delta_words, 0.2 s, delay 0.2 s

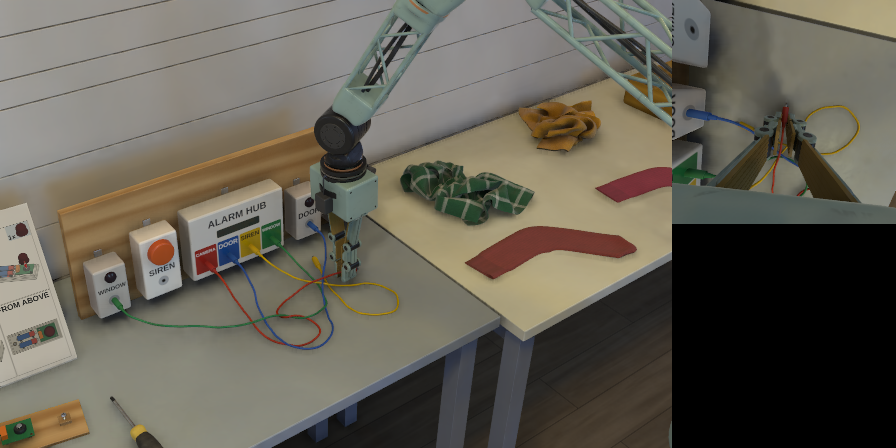R 29 1104 1466, 3 100 2, 63 0 -77, 9. Camera 1127, 1 56 83, 100 -1 0

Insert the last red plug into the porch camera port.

R right 1 up 13 away 4 tipaway 1 ccw 5 close 9
